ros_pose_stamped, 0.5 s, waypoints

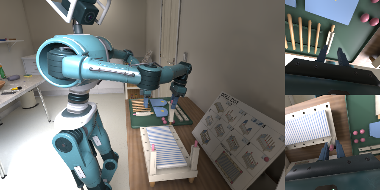R 487 12 988, -23 -4 -97, -16 99 -1, 21. L 336 260 879, -5 -8 -100, 22 -97 7, 33. Base. Camera 360 -794 1352, -4 94 -35, 100 4 0
right_pose: {position: {x: 0.4870, y: 0.0123, z: 0.9879}, orientation: {x: 0.081, y: -0.990, z: 0.013, w: 0.118}}
right_gripper: {position: 0.0211}
left_pose: {position: {x: 0.3356, y: 0.2601, z: 0.8792}, orientation: {x: 0.993, y: 0.109, z: -0.029, w: 0.038}}
left_gripper: {position: 0.0331}
base: {forward: 0.0000, left: 0.0000, turn_left: 0.000}

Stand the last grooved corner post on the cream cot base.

right_pose: {position: {x: 0.4872, y: 0.0122, z: 0.9867}, orientation: {x: 0.080, y: -0.990, z: 0.012, w: 0.117}}
right_gripper: {position: 0.0001}
left_pose: {position: {x: 0.3312, y: 0.2687, z: 0.8420}, orientation: {x: 0.996, y: 0.086, z: -0.003, w: 0.000}}
